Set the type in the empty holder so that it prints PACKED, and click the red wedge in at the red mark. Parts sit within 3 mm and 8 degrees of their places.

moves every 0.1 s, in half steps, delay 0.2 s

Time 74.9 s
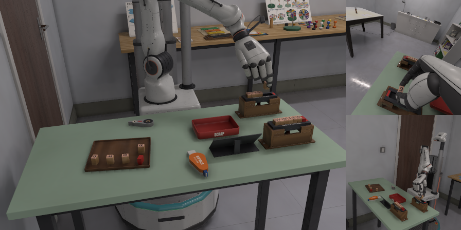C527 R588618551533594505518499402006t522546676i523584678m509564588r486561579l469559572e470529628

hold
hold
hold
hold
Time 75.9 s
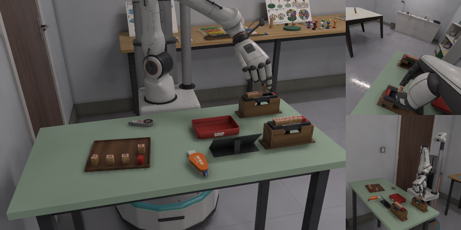C527 R588619551534594505517499401006t522546676i523584678m509564588r486561579l469559572e470529628

R496502506502500500500
R496504508502502500500
R496506506
R496508502
R496510500
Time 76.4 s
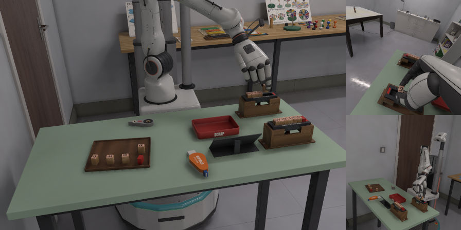C527 R587620552533594506516500401006t522546676i523584678m509564588r486561579l469559572e470529628

R496510500
R496508500
R496508500
R496510500
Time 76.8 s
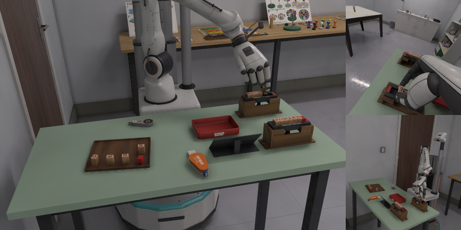C527 R587623552533594506516500401006t522546676i523584678m509564588r486561579l469559572e470529628

R498510500
R498510500
R498508500
R496506500
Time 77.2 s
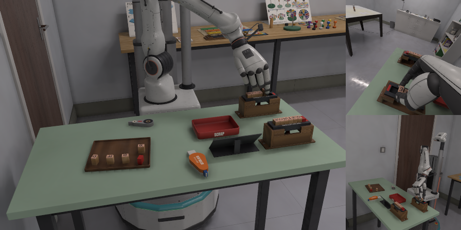C527 R587625552533594506516500401006t522546676i523584678m509564588r486561579l469559572e471529628

R494504500
R494502500
hold
R496500500
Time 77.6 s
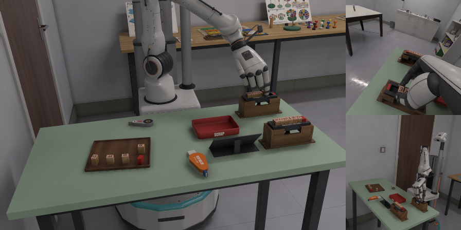C527 R586627552534594506516500401006t522546676i523584678m509564588r486561579l469559572e471529628

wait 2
R496500500502500496500t501507498i501492498
R494500498502500492500t500501500i500499500
Rt500499500i500501500
R496500500t500499500i500502500
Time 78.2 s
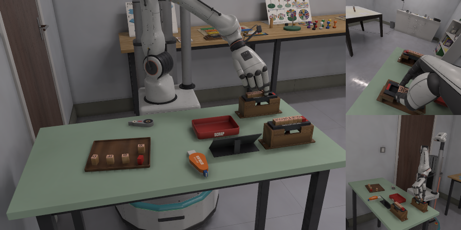C527 R586626552535593506516500401007t522545676i523584678m509564588r486561579l469559572e471529628

Rt500499500i499503500
R498498500t500498500i499504500
R498490500t500491500i499512500m500498506r500500504l501498503
R498476500t500489500i499517500m500500507r500498505l501496505
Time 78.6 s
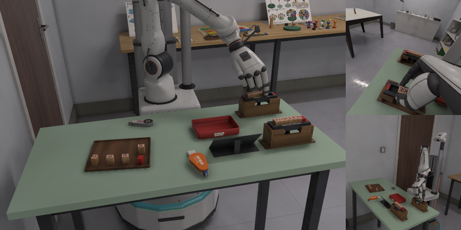C527 R585627552537593506516500401010t521543676i523585678m509564589r486561579l469559572e470529629

R494452496t500493500i499511500m500498511r500497510l501497507
R484436492498502504500t500498500i499503500m500500506l500499504
R460438480498502508500m500500504r500500505l501500503
R436448466496504510500i500498500m499500503r500500503l501500502
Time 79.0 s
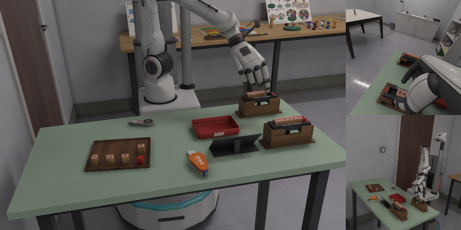C527 R584620551537593506516500401027t521534676i521601678m509562598r486558587l469556579e468529630

R418468457496506512500m499500503r500500503l501500502
R412482453496506514500m500500503l500500503
R408494451498506516500m500500503r500500502
R406498449496508516500m500500503l500500503
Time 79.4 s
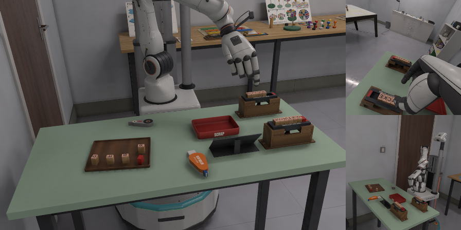C527 R570610544529596502512498401026t521534677i521600678m509562602r486558592l470556581e462530635

R406500449496508516500
R406498451496508516500
R404500449496510518500m500500501
R406500449496510518500
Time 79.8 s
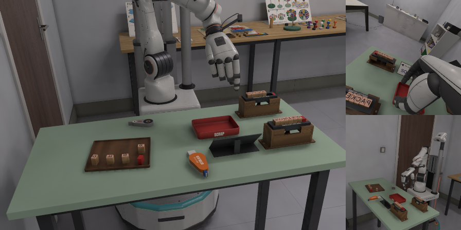C527 R549610532519598499508498400025t521534677i521599678m509562605r486558593l469556585e461531641

R406500449496510518500
R406500449496510516500
R406500449496510516500
R406500449498510518500
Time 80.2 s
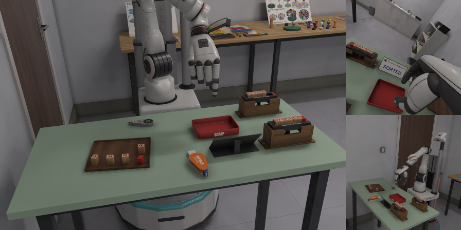C527 R529610522508600496501496400025t521534677i521599678m509562605r486558593l469556585e464531644

R406500447498508518500
R404500447498508518500
R406500449498510518500
R406500449500510518500
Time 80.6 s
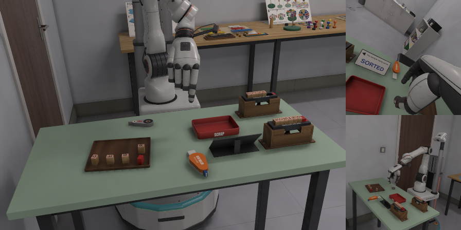C527 R508610510497600496496495400025t521534677i521599678m509562605r486558593l469556585e469530642

R406500447500508516500
R408502447500508516500
R406502449498508518500
R404500447498506518500
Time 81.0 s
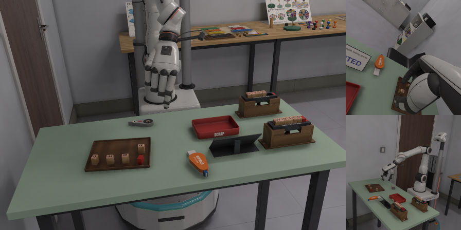C527 R487610499486599497490496401025t521534677i521599678m509562605r486558593l469556585e474529636

R406500447500506516500
R406502447500506516500
R406502449498504516500
R404504449498504516500
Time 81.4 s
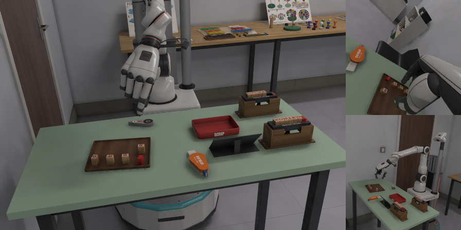C527 R467610488475597499486495401025t521534677i522599678m509562605r486558593l469556585e476528625

R410516451500506514500
R416534453502504514500
R432560462506502514500
R448580470508502512500
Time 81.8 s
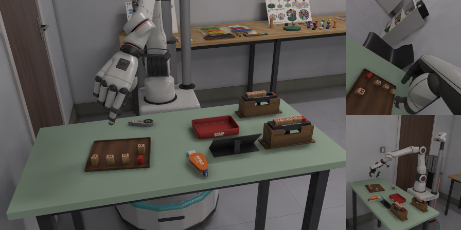C527 R446612477466594502483495402025t521534677i521599678m509562605r486558593l469556585e475529613

R470580482506500508500
R484572492504500506500
R494550498
R500532500
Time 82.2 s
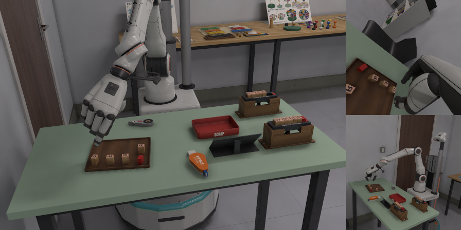C527 R436628472460591508482500402025t521534677i521599678m509562605r486558593l469556585e473532599

R500512502498498502500
hold
R500500502500500500500
hold
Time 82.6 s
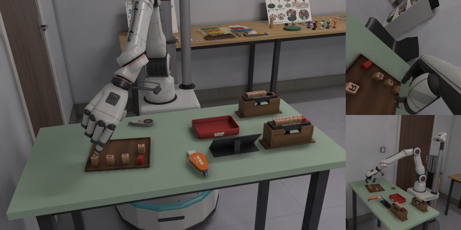C527 R436634472458591508482500402025t521534677i521599678m509562605r486558593l469556585e473534595

R498500500
R490506496
R480514492
R474518490
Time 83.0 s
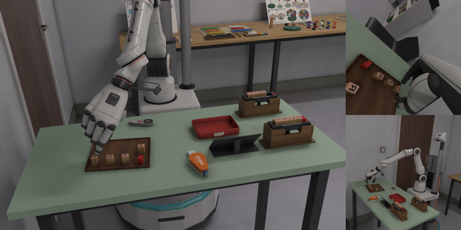C527 R435634471458591508482500402025t521534677i522599678m509562605r486558593l469556585e473534595

R474518488
R480518492498500500500
R488516496
R494514500
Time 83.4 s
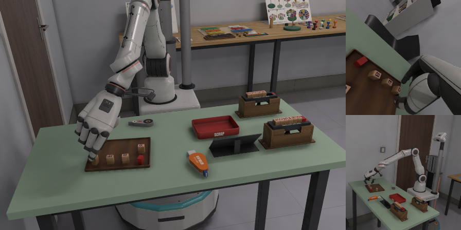C527 R430639469459591508482501402025t521534677i522599678m509562605r486558593l469556585e471535591

R498510502
hold
hold
hold
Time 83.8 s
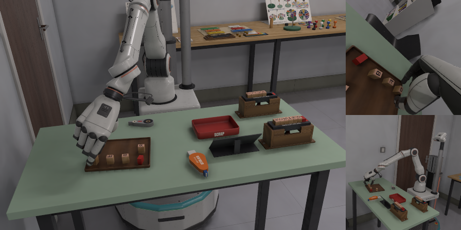C527 R429642468459591508482500402025t521534677i522599678m509562605r486558593l469556585e471536589

hold
hold
R502498504
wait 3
R500500500t500502500i500497500
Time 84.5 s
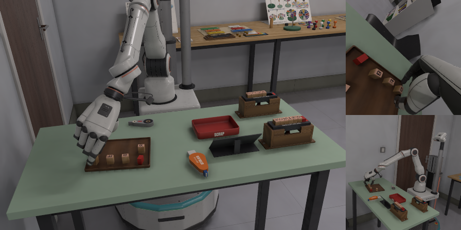C527 R429642469459591507482500402025t521534677i522599678m509562605r486558593l469556585e471536589

R498500500t500505500i500495500
Ri500495500
Rt500504500i500494500
Rt500504500i500494500
Ri500494500
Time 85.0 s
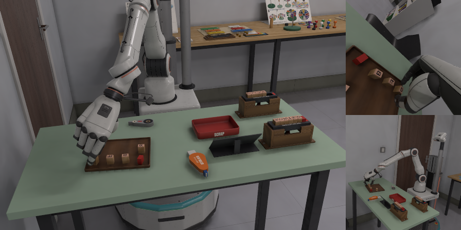C527 R429642468459591507482500402019t521538677i522595678m509562605r486558593l469556585e471536589

Rt500504500i500494500
Rt500504500i500494500
Rt500504500i501494500
Rt500504500i501494500
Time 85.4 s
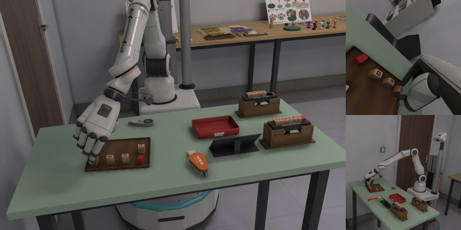C527 R429642468459591507482500402012t522542677i522589678m509562605r486558593l469556585e471536589

Rt500502500i501496499
R500498502t500507498i501491497m500500497r500500498l501500498
R500490502500502502500t501513496i502486495m500499495r500500496l501501496
R502474502500504502500t501516495i502486495r500500496
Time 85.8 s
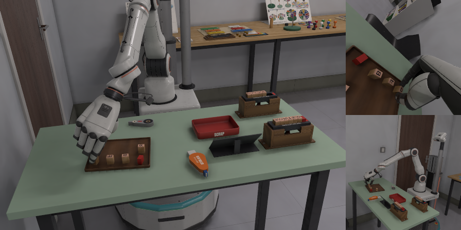C527 R429642468459591507482500402007t522544677i523584679m509562605r486558593l469556585e471536589

R502450500498508504500t501517495i502485495m500500495r500500496l501501496
R504430502498516506500m500500495r500500496l501501497
R510418504498526504500t501516496r500500496l501501497
R516412508496532500500t502515496m500500496r500501496l500501497
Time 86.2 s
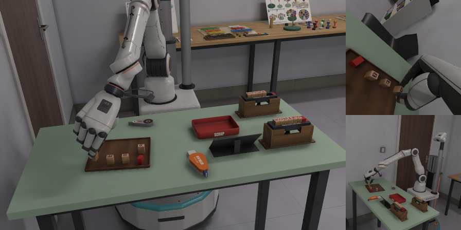C527 R429636468457590508479499402005t522545676i523583678m509561600r486558589l470557580e471535591

R528418514494534498500t502516496m500500496r499501496l500501497
R542428522492536496500
R556446530494536494500m500500496r499501496l500501497
R568458536496536490500
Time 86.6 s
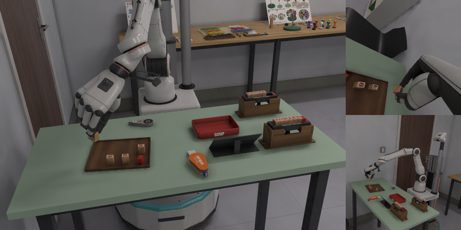C527 R433619470460590514458495409006t522545677i522583678m509562595r486558584l470558576e474534593

R576478543498536488500m500501497l500501497
R578490543498534488500m500502498r500502498
R580496545500534488500
R580498545500536488500
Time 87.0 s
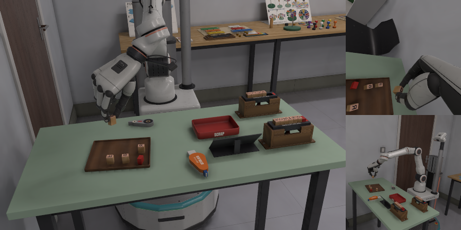C527 R447610478470594518435494424006t522545677i522583678m509562591r486559581l469559573e478533596

R576500543498534486500
R576500543498534486500
R576498545498534486500
R574500544498534486500
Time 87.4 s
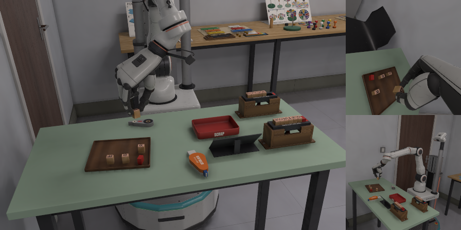C527 R465610487484597521418499443007t522545677i522583678m509564590r486560579l469560572e481533597

R572500542500534486500
R572500542500536486500
R572502542500534486500
R572500544500534486500
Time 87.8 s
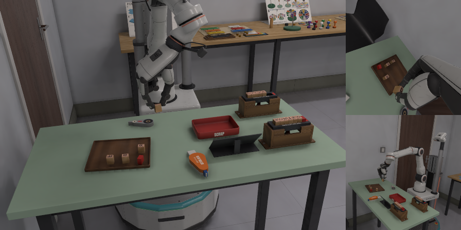C527 R483609496499598519406506466007t522545677i522583678m509564590r486560579l469560572e484533599

R570500542500534486500
R570500542502536486500
R570502540504536486500
R570502540504536488500
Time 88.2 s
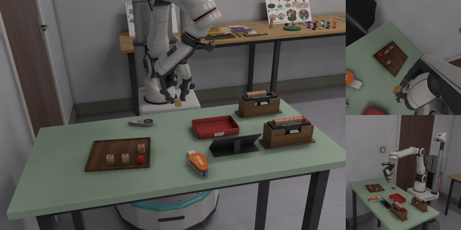C527 R499609505513598515401514491007t522545677i522583678m509564590r486560579l469560572e486533599

R570500542504534488500
R570500542506534488500
R570500540506534490500
R568500538508534490500
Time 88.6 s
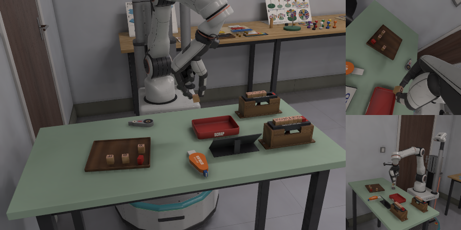C527 R515610513525596511404523518007t522545677i522583678m509564590r486560579l469560572e488533599

R570500540510536492500
R570502540510534492500
R572500540512534492500
R570498540514534494500
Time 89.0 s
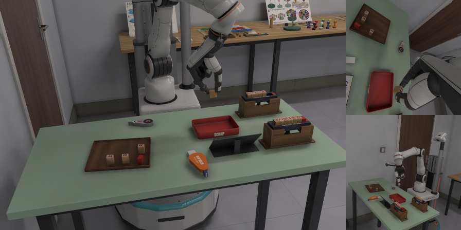C527 R531610522533594507414526543007t522545677i522583678m509564590r486560579l469560572e491534598

R570500540514534496500
R572500540514534498500
R572500538514534498500
R574498538516534498500
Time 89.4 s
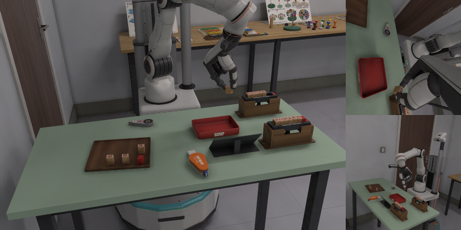C527 R547610530537593506429524566007t522545677i522583678m509564590r486560579l469560572e495536595

R574498540516534500500
R576498541516534502500
R576500541516532502500
R576500541516532502500
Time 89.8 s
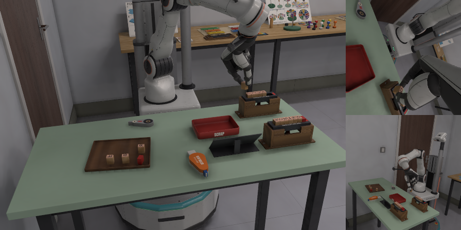C527 R564610538537593506448515584007t522545677i522583678m509564590r486560579l469560572e500538592

R580508543514534502500
R578514543510532500500
R564528536506526500500
R542538524502522498500
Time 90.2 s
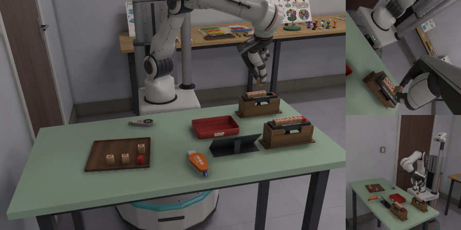C527 R581611547534594507470503595007t522545677i522583678m509564590r486561579l469560572e506541590

R520534512500516496500
R504520504500508496500
R498508502
hold
